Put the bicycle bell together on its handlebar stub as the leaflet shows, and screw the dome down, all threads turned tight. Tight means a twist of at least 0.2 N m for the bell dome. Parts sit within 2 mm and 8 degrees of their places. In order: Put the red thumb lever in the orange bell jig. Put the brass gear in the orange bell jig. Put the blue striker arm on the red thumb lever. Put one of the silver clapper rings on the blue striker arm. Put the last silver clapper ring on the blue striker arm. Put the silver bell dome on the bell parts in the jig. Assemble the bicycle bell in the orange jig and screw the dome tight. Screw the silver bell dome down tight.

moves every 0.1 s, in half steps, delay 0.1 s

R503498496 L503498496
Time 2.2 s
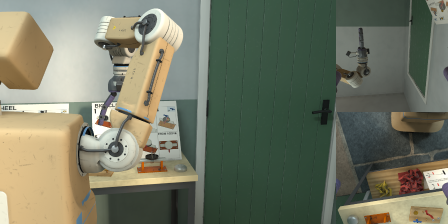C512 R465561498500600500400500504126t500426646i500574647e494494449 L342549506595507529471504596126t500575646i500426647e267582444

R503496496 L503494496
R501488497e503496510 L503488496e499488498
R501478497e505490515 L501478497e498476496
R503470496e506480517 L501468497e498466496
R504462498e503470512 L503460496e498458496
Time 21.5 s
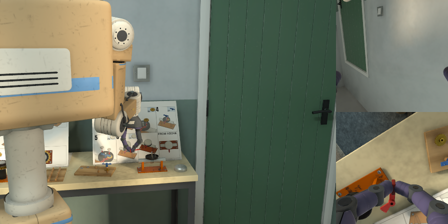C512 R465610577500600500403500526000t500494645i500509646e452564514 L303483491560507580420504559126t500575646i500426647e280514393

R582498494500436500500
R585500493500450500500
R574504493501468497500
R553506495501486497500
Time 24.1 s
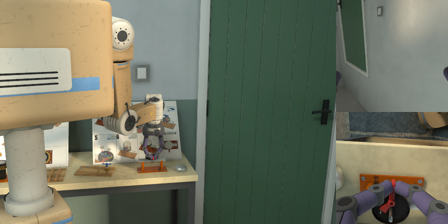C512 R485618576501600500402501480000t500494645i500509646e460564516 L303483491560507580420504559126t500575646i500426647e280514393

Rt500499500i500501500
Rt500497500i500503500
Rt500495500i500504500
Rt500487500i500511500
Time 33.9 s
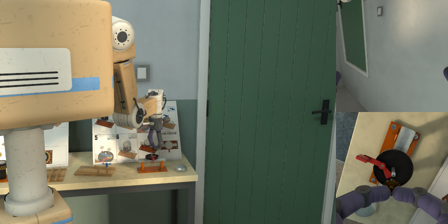C512 R486614589500600500449500586001t500490631i500508631e466560526 L303483491560507580420504559126t500575646i500426647e280514393

R502520499
R503522496
R503516496
R501510497
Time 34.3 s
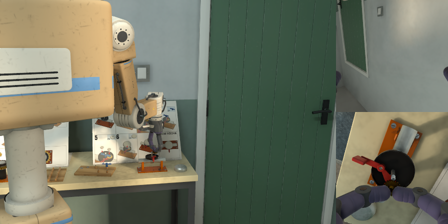C512 R486618589500600500449500586001t500490631i500508631e467561525 L303483491560507580420504559126t500575646i500426647e280514393

hold
hold
hold
R502504499
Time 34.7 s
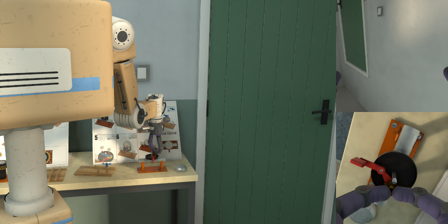C512 R486619589500600500449500586001t500490631i500508631e467561525 L303483491560507580420504559126t500575646i500426647e280514393

R502510499t500508494i500488492
R502508499t500503498i500495498
Rt500499500i500501500
Rt500496500i500503500
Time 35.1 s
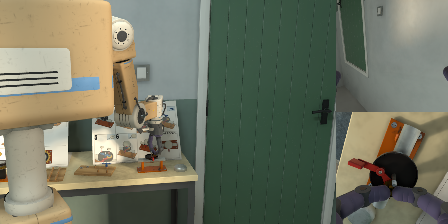C512 R486621589500600500449500586001t500490630i500508631e467561525 L303483491560507580420504559126t500575646i500426647e280514393

Rt500494500i500506500
Ri500506500
Rt500498500
hold
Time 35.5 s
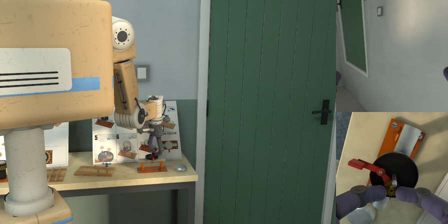C512 R486621589500600500449500586012t500484630i500513631e467561525 L303483491560507580420504559126t500575646i500426647e280514393

hold
hold
R501480497t500498500i500503500
R495464498
R467460496500504500500
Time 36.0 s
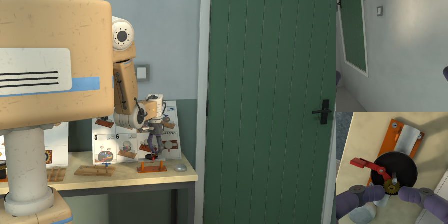C512 R486618589500600501449500586017t500483630i500516631e466561525 L303483491560507580420504559126t500575646i500426647e280514393

R435468493498508501500
R410482492498514501500
R398492491500520500500
R391498490500522500500
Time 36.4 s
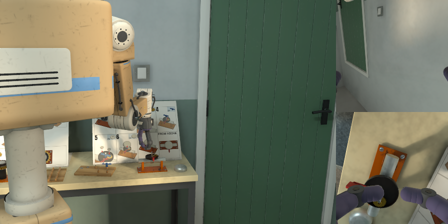C512 R469613588501600500457500590018t500483630i500517631e460562521 L303483491560507580420504559126t500575646i500426647e280514393

R391498490501524502500
R391498490499524503500
R396502490499522503500
R403514491501518502500
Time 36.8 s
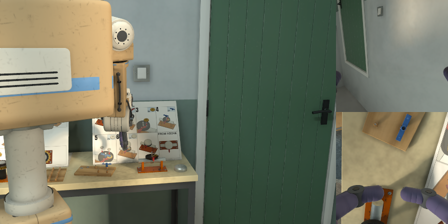C512 R446614586501600500473500596018t500483630i500517631e456563519 L303483491560507580420504559126t500575646i500426647e280514393

R416528491501516502500
R446538495
R475538499501504502500
R493526499
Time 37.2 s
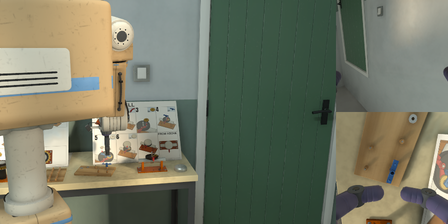C512 R433621584501600500480500598018t500483630i500517631e453562520 L303483491560507580420504559126t500575646i500426647e280514393

hold
hold
hold
R504508500
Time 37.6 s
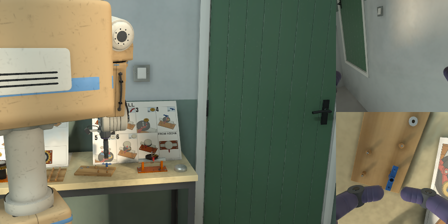C512 R433622584501600500481500598018t500483630i500517631e453563519 L303483491560507580420504559126t500575646i500426647e280514393

R504520500499500503500
R504532500
R503534501
R503528501
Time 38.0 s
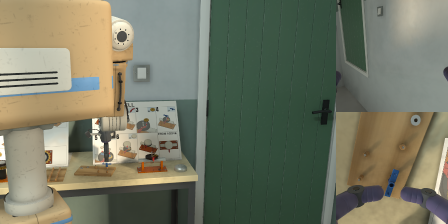C512 R433628585500600499481500598018t500483630i500517631e453562520 L303483491560507580420504559126t500575646i500426647e280514393

R502520499
hold
hold
hold
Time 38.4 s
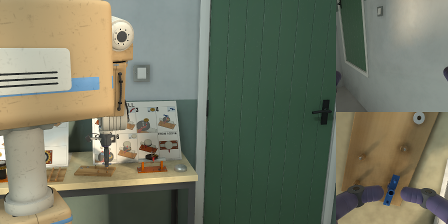C512 R433631585500600500481500598018t500483630i500517631e453562520 L303483491560507580420504559126t500575646i500426647e280514393

Rt500506500i500495500
hold
Rt500505500i500495500
Rt500504500i500495500
Ri500495500
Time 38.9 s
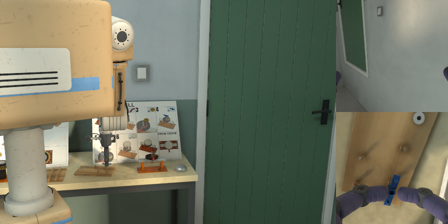C512 R433631585500600500481500598007t500488631i500513631e453562520 L303483491560507580420504559126t500575646i500426647e280514393

Rt500498500i500495500
Rt500501497i500496497
Rt500505496i500493495
Rt500507495i500492494
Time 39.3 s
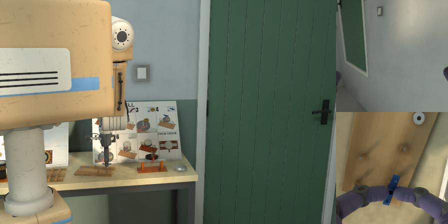C512 R433631584500600500481500598004t500488630i500509630e453562520 L303483491560507580420504559126t500575646i500426647e280514393

Rt500504498i500496497
Rt500502499i500498498
Ri500497498
hold
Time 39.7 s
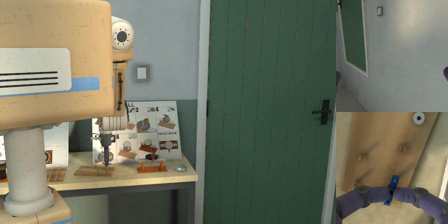C512 R433631585500600500481500598003t500489629i500509630e453562520 L303483491560507580420504559126t500575646i500426647e280514393

hold
R503496501
R503492501
R502478499
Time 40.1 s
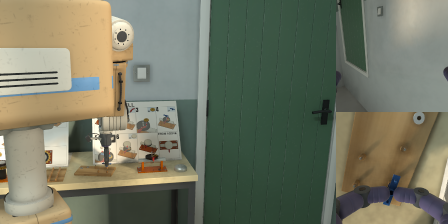C512 R433631585500600500481500598003t500489629i500509630e453562520 L303483491560507580420504559126t500575646i500426647e280514393

R504464498
R513442498500498500500
R526424499500496500500t500503499i500496498
R554426501500490500500
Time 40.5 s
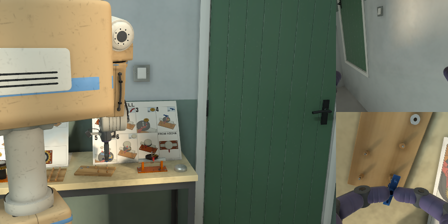C512 R434622585500600500480500598003t500489629i500509630e453563519 L303483491560507580420504560126t500575646i500426647e280514393

R582442505500486500500
R603464506499482498500i500495498
R609484505499482498500
R612494506499482498500
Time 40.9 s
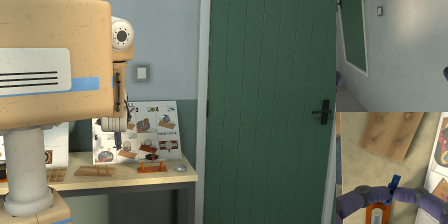C512 R451611586499600501470499595003t500490629i500510630e456563519 L303483491560507580420504560126t500575646i500426647e280514393

R614498507499482498500
R605500505499484498500t500502499i500496498
R598500506499488498500
R580504504500492500500
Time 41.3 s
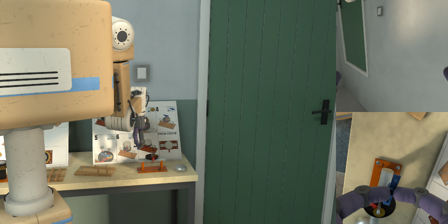C512 R473612587499600500459500591003t500490630i500509630e461562522 L303483491560507580420504559126t500575646i500426647e280514393

R556506502
R530504499
R513500498501500497500
hold
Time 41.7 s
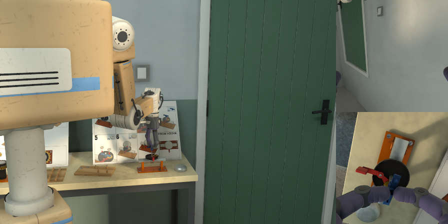C512 R483613588499600500457500590003t500490630i500509630e464561524 L303483491560507580420504559126t500575646i500426647e280514393

hold
R500500500500498500500
R500504500500494500500
R502504499500492500500
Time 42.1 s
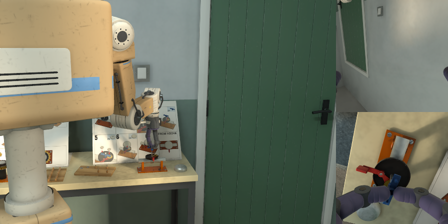C512 R483613588500600500456500590003t500490630i500509630e464561524 L303483491560507580420504559126t500575646i500426647e280514393

R501504497500494500500
R501504497500496500500
R501506497t500503499i500495497
hold
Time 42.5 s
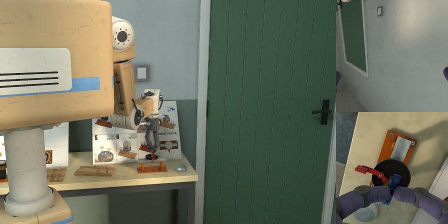C512 R483614588500600500452500588003t500490630i500509630e464561523 L303483491560507580420504559126t500575646i500426647e280514393

R502500499
hold
hold
R502506499
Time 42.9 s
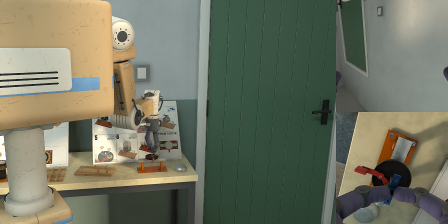C512 R483615588500600500452500588003t500490630i500509630e464561523 L303483491560507580420504559126t500575646i500426647e280514393

R502514499
R502520499
R501524497500502500500
R502518499
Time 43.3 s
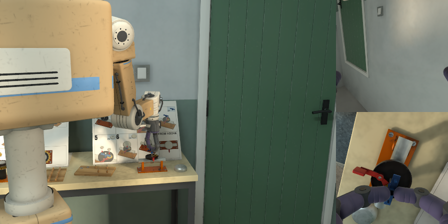C512 R483618588500600500452500588003t500490630i500509630e465562523 L303483491560507580420504559126t500575646i500426647e280514393

R502510499t500502499i500495498
R502504499t500501500i500498499
Rt500499500i500501500
Rt500497500i500503500
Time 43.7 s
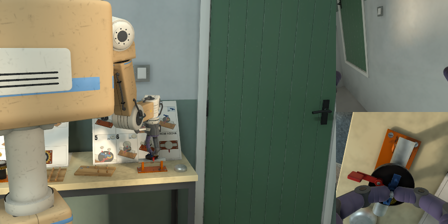C512 R483621588500600500453500588003t500490630i500509630e465562523 L303483491560507580420504559126t500575646i500426647e280514393

Rt500495500i500505499
Ri500505500
Rt500497500
hold
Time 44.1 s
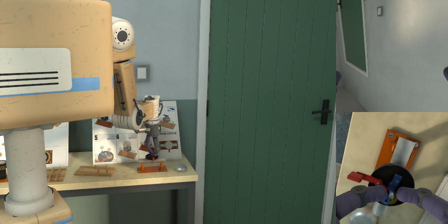C512 R483620588500600500453500588013t500485630i500514630e465562523 L303483491560507580420504559126t500575646i500426647e280514393

Rt500499500
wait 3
R502480499
R495464498
R466462499
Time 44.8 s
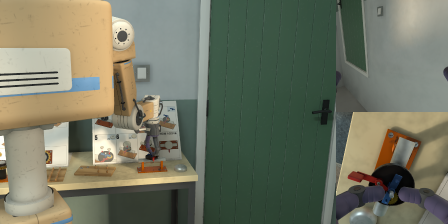C512 R483618588500600500453500588015t500484630i500515630e465562523 L303483491560507580420504559126t500575646i500426647e280514393

R435470498
R413482499
R400492499500498500500
R395498499
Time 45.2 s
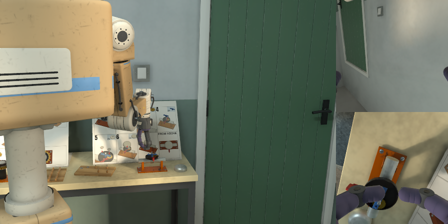C512 R468613588501600500453500588015t500484630i500515630e459562521 L303483491560507580420504559126t500575646i500426647e280514393

R395498499499498503500
R395498499499498503500
R396498501501496502500
R394500500
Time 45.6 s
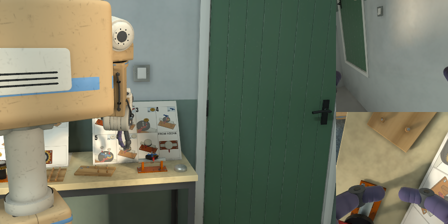C512 R446613588501600500451500587015t500484630i500515630e454562521 L303483491560507580420504559126t500575646i500426647e280514393

R395500499
R397506498499498503500
R400514499
R414534501
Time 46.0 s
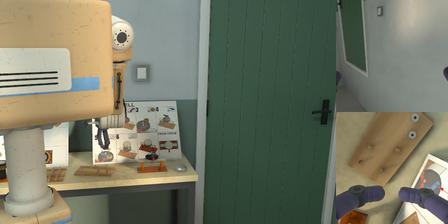C512 R424615587501600500450501587015t500484630i500515630e448560525 L303483491560507580420504559126t500575646i500426647e280514393

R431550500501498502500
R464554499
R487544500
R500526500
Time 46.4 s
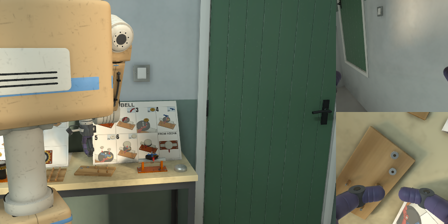C512 R412625587501600500449501586015t500484630i500515630e444558529 L303483491560507580420504559126t500575646i500426647e280514393

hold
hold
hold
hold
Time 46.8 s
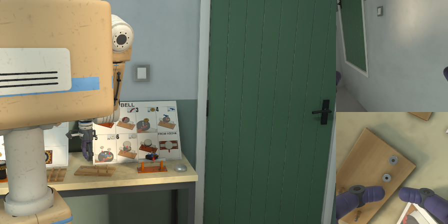C512 R411627587500600500449500586015t500484630i500515630e444558529 L303483491560507580420504559126t500575646i500426647e280514393

hold
R508498485
R515496471
R519496465
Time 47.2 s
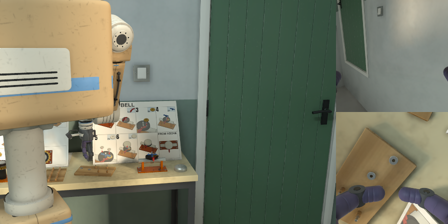C512 R412627586500600500449500586015t500484630i500515630e446559526 L303483491560507580420504559126t500575646i500426647e280514393

R518498469
R511498481
R505498493
hold
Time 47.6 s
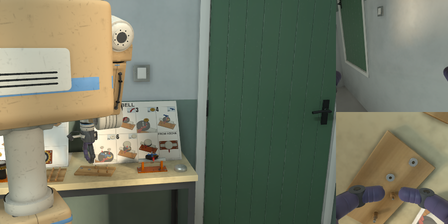C512 R415627581500600501449500586015t500484630i500515630e448561521 L303483491560507580420504560126t500575646i500426647e280514393

hold
R502510499
R502522499
R504532498
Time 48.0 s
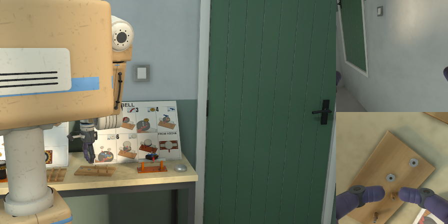C512 R415628581500600500449500586015t500484630i500515630e448561522 L303483491560507580420504559126t500575646i500426647e280514393

R504534498
R502528499
R503520501
R503508501
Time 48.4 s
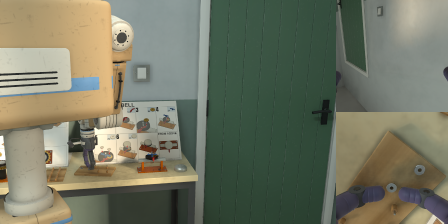C512 R415635580500600500449500586015t500484630i500515630e448561523 L303483491560507580420504559126t500575646i500426647e280514393

hold
hold
Rt500505500i500496500
hold
Rt500505500i500495500
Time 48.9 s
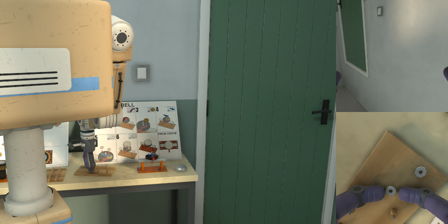C512 R415636581500600500449500586011t500486630i500514630e448561523 L303483491560507580420504559126t500575646i500426647e280514393

Rt500504500i500495500
Rt500500499i500498499
Rt500502497i500494496
Rt500505496i500490494
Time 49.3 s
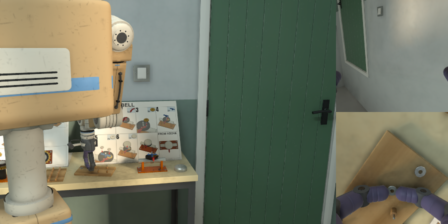C512 R415636581500600500449500586007t500488630i500512631e448561523 L303483491560507580420504559126t500575646i500426647e280514393

Rt500506496i500490494
Rt500507496i500489494
hold
hold
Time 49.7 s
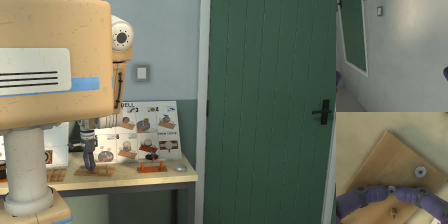C512 R415636581500600500449500586007t500487630i500511630e448561523 L303483491560507580420504559126t500575646i500426647e280514393

hold
R502496499
R502494499
R504492498
R504480498
R504462500
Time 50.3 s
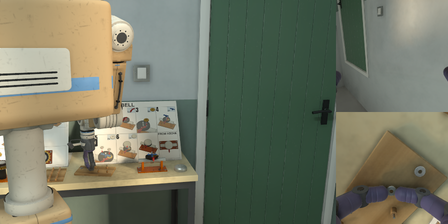C512 R415635580500600500449500586007t500487630i500511630e448561523 L303483491560507580420504559126t500575646i500426647e280514393

R512436501
R527418500
R557422504
R586440508
